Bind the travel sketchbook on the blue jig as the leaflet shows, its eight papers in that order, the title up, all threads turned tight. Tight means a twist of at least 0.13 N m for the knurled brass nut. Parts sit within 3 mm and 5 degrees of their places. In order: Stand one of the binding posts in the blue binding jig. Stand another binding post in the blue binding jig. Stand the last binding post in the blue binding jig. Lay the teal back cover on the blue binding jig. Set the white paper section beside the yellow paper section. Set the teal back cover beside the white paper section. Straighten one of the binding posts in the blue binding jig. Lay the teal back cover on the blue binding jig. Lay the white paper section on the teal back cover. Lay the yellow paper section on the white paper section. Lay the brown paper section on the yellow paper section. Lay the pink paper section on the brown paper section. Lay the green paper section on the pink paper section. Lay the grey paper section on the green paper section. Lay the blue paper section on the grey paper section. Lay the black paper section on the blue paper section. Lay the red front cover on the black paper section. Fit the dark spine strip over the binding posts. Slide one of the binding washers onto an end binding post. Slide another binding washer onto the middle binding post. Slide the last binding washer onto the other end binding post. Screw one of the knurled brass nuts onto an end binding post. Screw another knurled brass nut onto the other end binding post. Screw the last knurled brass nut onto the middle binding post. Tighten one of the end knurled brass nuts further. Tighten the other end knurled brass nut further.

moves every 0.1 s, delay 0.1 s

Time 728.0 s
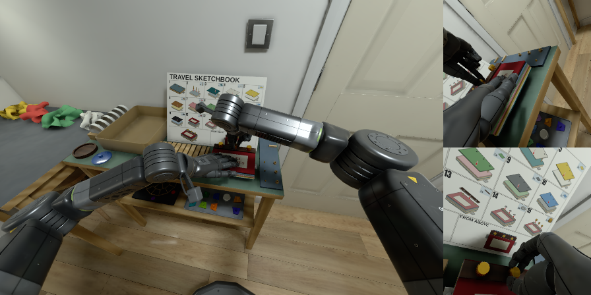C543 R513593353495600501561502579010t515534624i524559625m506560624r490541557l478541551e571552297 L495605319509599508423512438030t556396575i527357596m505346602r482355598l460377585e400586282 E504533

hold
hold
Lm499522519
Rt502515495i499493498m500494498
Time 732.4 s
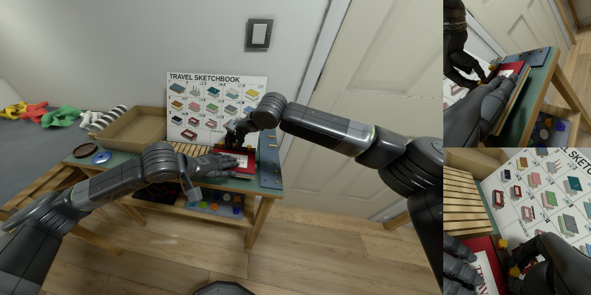C543 R514593353496600501458498591010t514535624i525559625m506560625r491541557l479540552e595552289 L495605319509599508423512438030t556396575i527357596m504346602r482355598l460377585e400586282 E504533

R501499500497561501500 Lm500520517
R501499501497563501500r499501499l500501499
R501499501497563500500
R501499500497563500500e442491512
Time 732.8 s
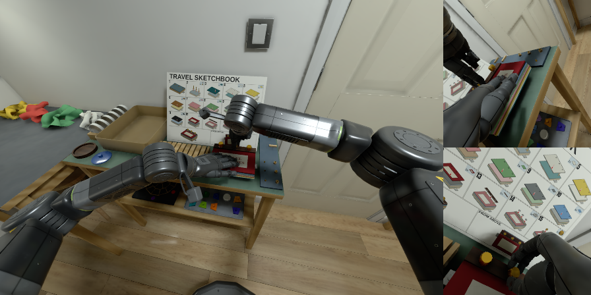C543 R514593353495600500535501594010t515534624i525558625m506559625r490542556l478541551e582550295 L495605319509599508423512438030t556396575i527357596m505346602r482355598l460377585e400586282 E504533

R501499499498549500500m500492496r500502499e454486507
R502498499499527500500 Lm500521518
hold
R502499500500501500500
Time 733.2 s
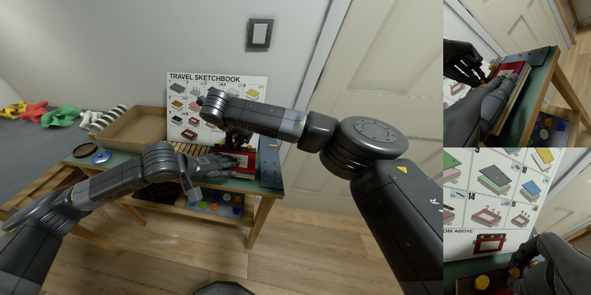C543 R514593353496600501578503562010t514534624i525558625m506559625r490543555l478542551e566546297 L495605318509599508423512438030t556396575i527357596m505346601r482355598l460377585e400586282 E504533

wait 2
Rt504516495i498492498m500494498
Rt501505499i499498499m500498499
Rt500499500i500501500m500501500
R501499500500496500500t500501500i500500499m500500499
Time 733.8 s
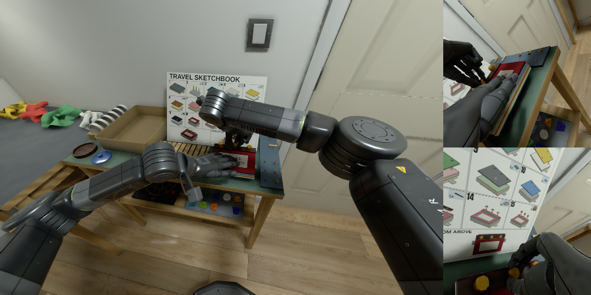C543 R514593353496600501579502562012t514532625i525559625m506559625r490543555l478542551e565546298 L495604318509599508423512438030t556396575i527357596m504346602r482355598l460377585e400586282 E504533

R501499500501477500500t500501500i500501500m500501500
R501499499502456500500t500500499i500501500m500501500 Lm500521518
R502499499502442500500t500497499i500505500m500505500e554499489
R502500499502438500500t500496499i500504500
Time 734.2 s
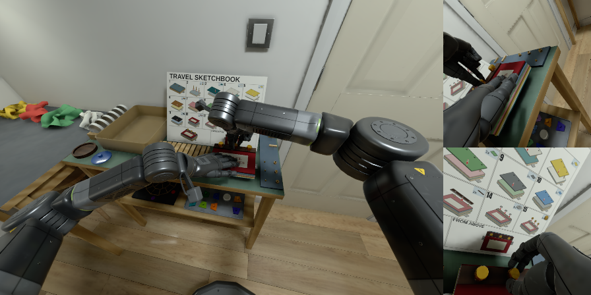C543 R514593353496600501552501585015t514530625i525560625m506561625r490543555l478542551e572546297 L495605318509599508423512438030t556396575i527357596m504347602r482355598l460377585e400586282 E504533

R501499499503436500500m500502500
R500500498503437500500t500499500i500502500r500499502l500499501e543510484
R500499499503442500500t501501500m500500501r500498504l500499504e532504486
R500499499502447500500i499501500r500496505l500499503
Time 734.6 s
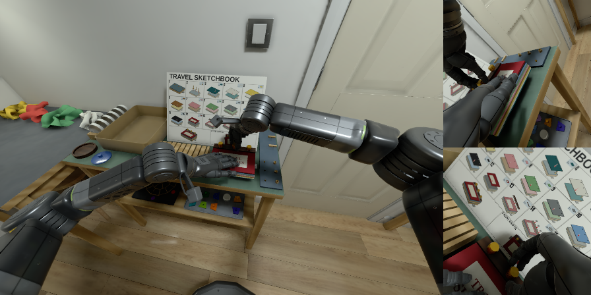C543 R514593353497600500473499596022t514527624i525564625m506564625r490543556l478541551e590548291 L495604318509599508423512438030t556396575i527357596m504347602r482355598l460377585e400586282 E504533

R500499500502451501500r500498506l501499505
R501500500502452501500m500501500l500500503
R500499501502453501500l500500503
R500499500503451500500r500500502
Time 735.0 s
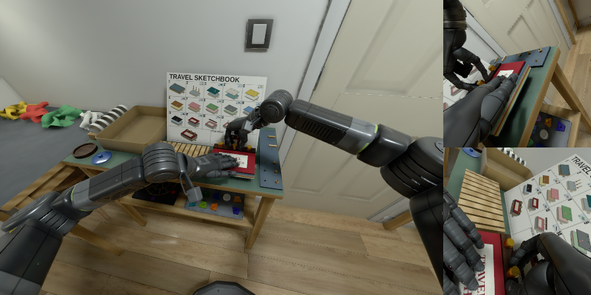C543 R514593353496600500421497561022t515528624i524565625m506565625r490540563l478540557e595552289 L495605319509599508423512438030t556396575i527357596m504347602r482355598l460377585e400586282 E504533

R499499500503450500500r500500502l500500502e469522513
R500500499503455500500r500500502
R500500499501471500500r500500502l501500501
Rl501499501
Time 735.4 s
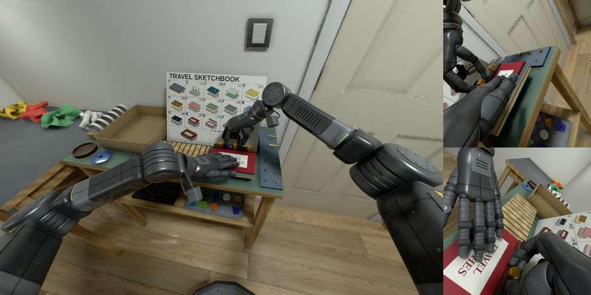C543 R514593353495600501400495506022t515528624i524565625m506566625r490540565l478540559e586559292 L495604318509599508423512438030t556396575i527357596m504347602r482355598l460377585e400586282 E504533

hold
hold
Ri500499500m500498500
Rt500504500i500496500m500495500
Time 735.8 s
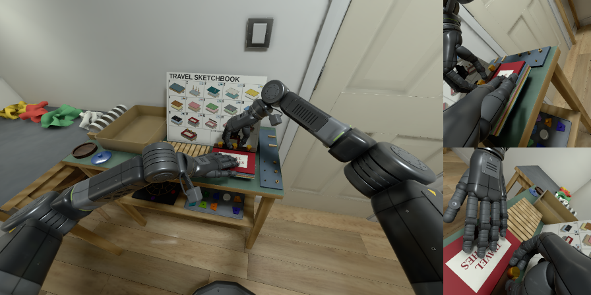C543 R514593353496600501400496501022t515528624i524565625m506565625r490540566l479539559e583559294 L495604318509599508423512438030t556396575i527357596m504347602r482355598l460377585e400586282 E504533

Ri500496500
Ri500495500m500495500
Rt500503501i500495500m500500499
Ri500501500m500501500
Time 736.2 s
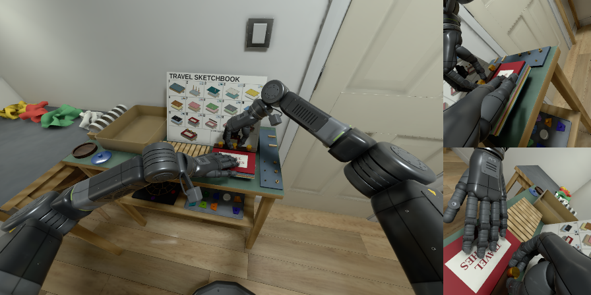C543 R514593353496600501400496501015t515532624i524561626m506561626r490540566l479539559e584559293 L495604318509599508423512438030t556396575i527357596m504347602r482355598l460377585e400586282 E504533

Rt500501499i499498499m500497499
Rt501509497i498494498m499492498r500501498l500500498
R500500499500501500500t502514494i498490497m499490496r500500497
R501500500500516500500t502515495l501500497
R501499500499535500500t502516494i499491497m500492496r500500497
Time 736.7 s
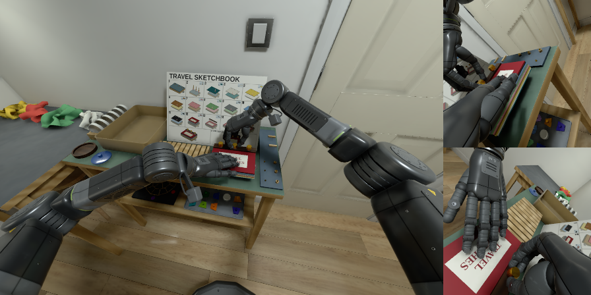C543 R514593353496600501400496502012t515533624i523560625m506560625r490540565l478539558e584559293 L495604318509599508423512438030t556396575i527357596m504347602r482355598l460377585e400586282 E504533

R502499499498549501500m500492497r500500497l501501498
R501499499498551501500t503517494i498491497r500500497l501500498
R501499499498549501500t504519493i498489496m500489495r500500497l500500498
R500499500498549501500l500500498 Lm501521517
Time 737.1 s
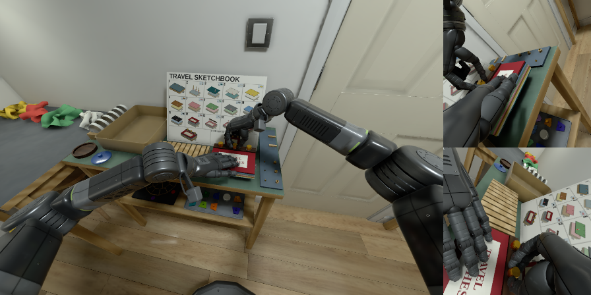C543 R514593353496600500414496552010t513535623i524559625m506561625r490540561l479540555e594558290 L495604318509599508423512438030t556396575i527357596m504347602r482355598l460377585e400586282 E504533

R501499500498550501500i498490496m499488495r500501497l500500498
R500499500498553500500l500501498
R500499500498557500500 Lm501522518
R501498501498554500500t508518493r500501498l500501499
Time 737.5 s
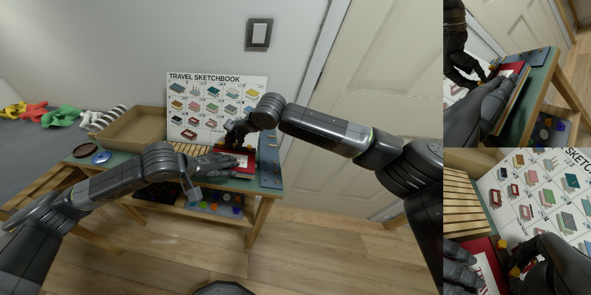C543 R514593352496600500463498593009t511535623i525557625m506560625r490541558l479540553e593553290 L495604318509599508423512438030t556396575i527357596m505347602r482355598l460377585e400586282 E504533

R501498501499541501500
R502498501499530501500 Lm500523519
R502498500499523500500t511519493i497493497r499501499l500501499
R502498500499522500500
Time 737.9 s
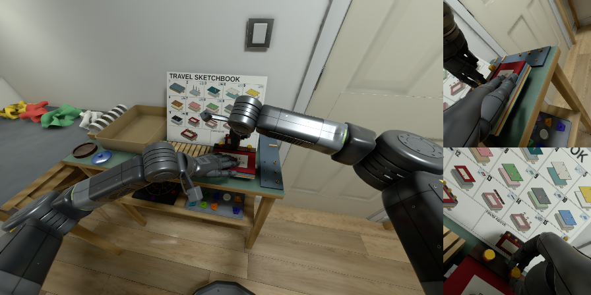C543 R514593353496600501519500598009t510534623i525557624m506560625r490541556l478541552e583552294 L495604318509599508423512438030t556396575i527357596m505347602r482355598l460377585e400586282 E504533

R501499500499521500500
R501499500499521500500t512520493i497490497m500492496r500501500 Lm500523519
R500499499500498500500
Ri497488496m500495498
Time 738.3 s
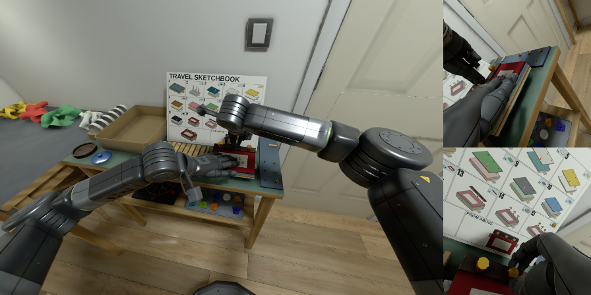C543 R514593353496600501545501589008t511534623i524559625m506556624r490542556l478542551e576552296 L495604318509599508423512438030t556396575i527357596m504347602r482355598l460377585e400586282 E504533

R500499500 Lm500523520
hold
Rt512520492i497487495m500496498 Lm501523519
Rt510518494i498489496m500497499 Lm501522519
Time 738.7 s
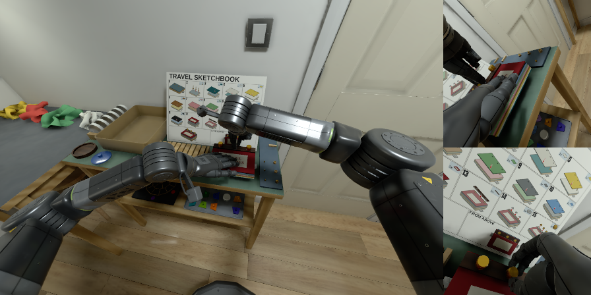C543 R514593353496600501538500593008t512534623i524560626m506555624r490543556l478542551e578552296 L495604319509599508423512438030t556396575i527357596m504347603r482355598l460377585e400586282 E504533

Rt504508498i499495498m500499499
Rt500499500i500501500m500501500 Lm501522518
Rt500499500m500501500 Lm501521518
R499499500500499501500t501501500
R499499499501483500500t501500500i500501500m500501500
R499500499501461500500t501498500i500503500m500503500e531502490
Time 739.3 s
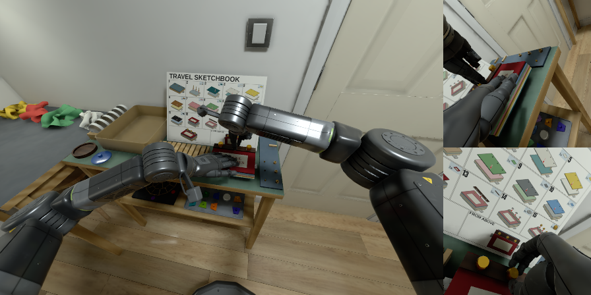C543 R514593353496600501537500593012t510532624i524561626m506557624r490543556l478542551e578552295 L495604319509599509423512438030t556396575i527357596m505347603r482355598l460377585e400586282 E504533

R500500499502445499500t502496500i500504500m500505500 Lm500521517
R500500500502441500500t502496499m500505500
R500500500503444500500t501499500i500502500e528507488
R501499500502447500500t501500500m500503500r500498503l500499501
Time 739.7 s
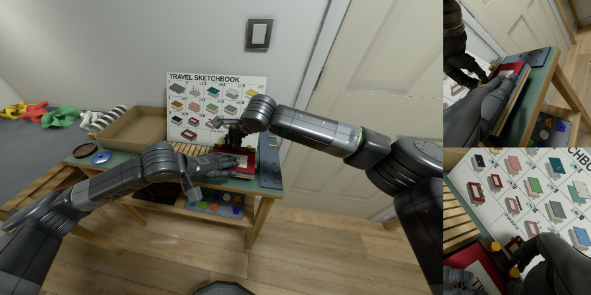C543 R514594353497600500471499596020t512528623i524565626m506562624r490543556l478542551e590554291 L495604319509599508423512438030t556396575i527357596m504347602r482355598l460377585e400586282 E504533

R501499500502449500500t502501501m501502501r500498506l501498505e509504495
R500499500502450500500t502500501m501502501r500498506l500498504
R500499500502450500500r500500503l501498506
R500500499502449500500r500500502
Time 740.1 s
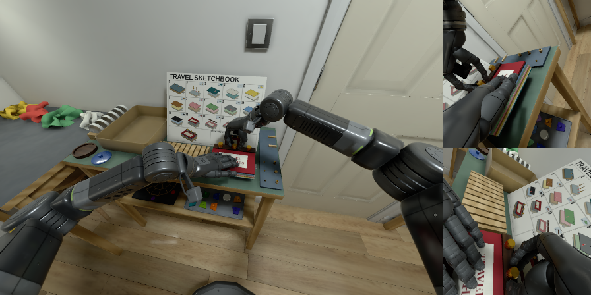C543 R514593353497600501418497557021t514529624i524565626m506565625r490540562l478540555e594556289 L495605319509599508423512438030t556396575i527357596m504347602r482355598l460377585e400586282 E504533

R500500499502448500500r500500502l501500504 Lm501520517
R500500499502462501500r500500502l500500502
R499500499502480501500r500500502
R501500499r500500502
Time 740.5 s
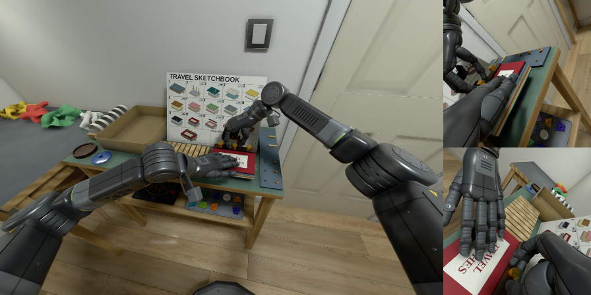C543 R514593353495600501400495504022t515529624i524565626m506565625r490541564l479539559e585559293 L495605319509599508423512438030t556396575i527357596m505347602r482355598l460377585e400586282 E504533

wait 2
Rt500499500
Rt500498500m500501500
Lm500520518
R501499499t500500501i500498500m500499500
R501499499500500499500t500504500i500494500m500495500
hold
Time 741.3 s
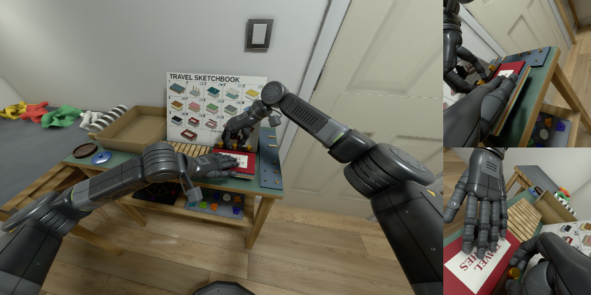C543 R514593353495600501400495502021t515529624i524565626m506565625r490540566l478539559e584560293 L495605319509599508423512438030t556396575i527357596m504346602r482355598l460377585e400586282 E504533

Rt500505500i500494500m500495500 Lm500520518
Rt500504500m499500500
Rt501508497i499495498m500496498
Rt502519493i498490496m499491496r500500497l501501498 Lm500520517
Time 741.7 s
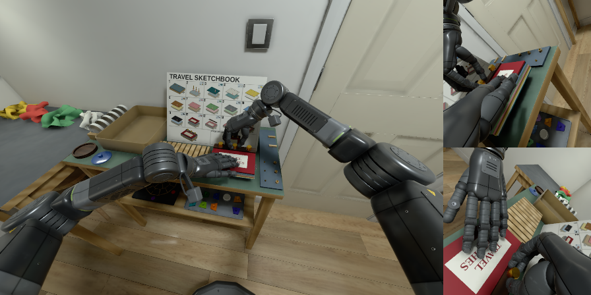C543 R514593353496600501400496502014t515532625i524560626m506562626r490540566l478539559e584559294 L495605319509599508423512438030t556396575i527357596m504346602r482355598l460377585e400586282 E504533

Rt502523491i498488495m500489495
R501499500500501501500t502519493i498490496m500491496r500500497l501501497
R501499500499515501500i498490496m500491496r500500497
R500499500499532501500l500500498e526496491
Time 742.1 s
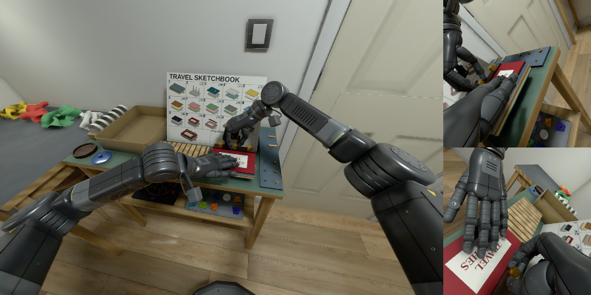C543 R514593353496600501400496503010t516534624i524558625m507560625r490541563l479540557e584560293 L495605319509599508423512438030t556396575i527357596m504346602r482355598l460377585e400586282 E504533

R500499499498544500500t501519493r500500497l500500498
R500499500498548501500t503522491i497489496m499489495l500500498
R500499500498550501500t506523491m499487494r500501497l500501498 Lm501520518
R500498501499549501500t509524490i497489496m499486494l500501498
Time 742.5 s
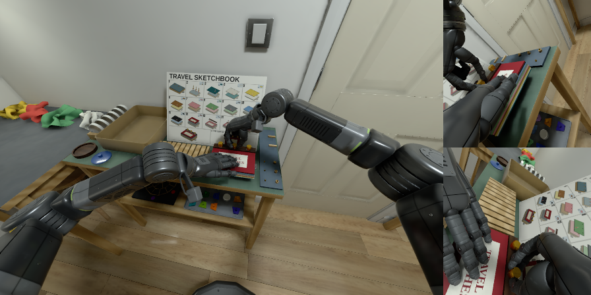C543 R513593352496600501417497555009t509535623i524556624m507561625r490540560l479540554e593557290 L495604319509599508423512438030t556396575i527357596m504346602r482355598l460377585e400586282 E504533

R501498502499535501500t512527489i498489496m499484493r500501498l500501498
R501498502500518501500t514527489i498490496r500501498l500501498
Rm498483492
Rt515528488i497493497r499501499
